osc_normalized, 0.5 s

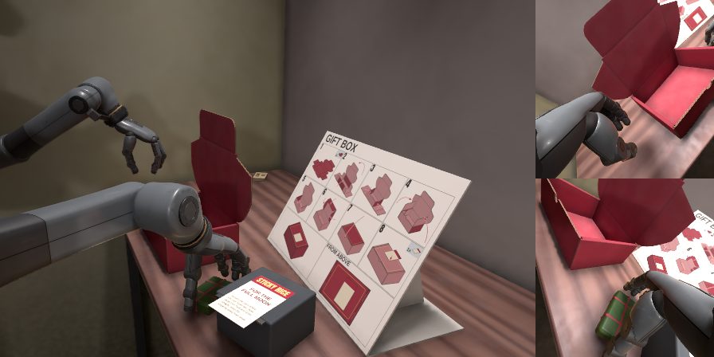R 634 -267 28, 1 1 -100, 88 48 1, 96, tips 16 -13 122, 29 105 124, 6 107 125, -18 107 121. L 630 172 145, 0 0 -100, -96 27 0, 32, tips 17 -23 123, 26 -70 125, 6 -71 124, -15 -71 121. Base. Camera 402 -856 429, 49 82 -29, 86 -51 2

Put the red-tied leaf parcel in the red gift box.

[0.000, 0.007, -0.043, 0.000, 0.000, 0.000, -0.89, -0.001, 0.031, 0.012, -0.007, -0.034, 0.008, 0.000, -0.031, 0.000, 0.002, -0.032, 0.000, 0.000, 0.000, 0.000, 0.000, 0.000, 0.000, 0.34, 0.000, 0.000, 0.000, 0.000, 0.000, 0.000, 0.000, 0.000, 0.000, 0.000, 0.000, 0.000, 0.000, 0.000, 0.000]
